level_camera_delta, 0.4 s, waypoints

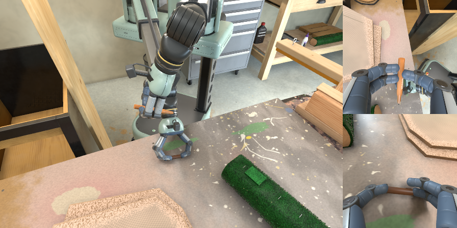R 12 649 449, 12 70 -71, -94 -14 -30, 39, tips 0 -30 130, 12 21 129, -12 31 131. L -71 395 429, -40 92 4, -16 -11 98, 4, tips 0 12 129, 12 -9 131, -12 -9 131. Camera 657, 0 69 72, 100 0 0

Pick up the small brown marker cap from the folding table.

R489500544499499499484t500504499i500499500m500493498 L500500500499501500496t500483487i500513492m500513492
